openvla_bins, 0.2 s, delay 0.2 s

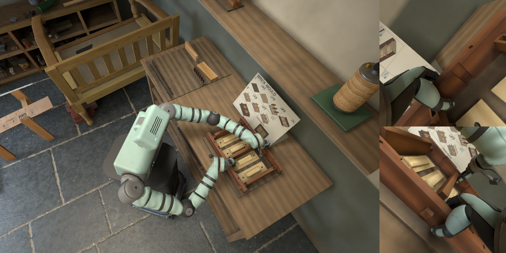R 239 244 1398, 0 50 87, 89 -40 22, 34, tips 12 16 104, 18 63 105, 3 63 105. L 472 142 1456, 0 50 87, -89 39 -23, 34, tips 13 -16 105, 18 -62 105, 4 -62 105. Base. Camera 1388, 0 -50 -87

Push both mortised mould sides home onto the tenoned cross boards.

135 126 130 128 128 128 108 128 128 128 128 128 128 128 128 128 120 131 126 128 128 128 107 128 128 128 128 128 128 128 128 128 128 128 128
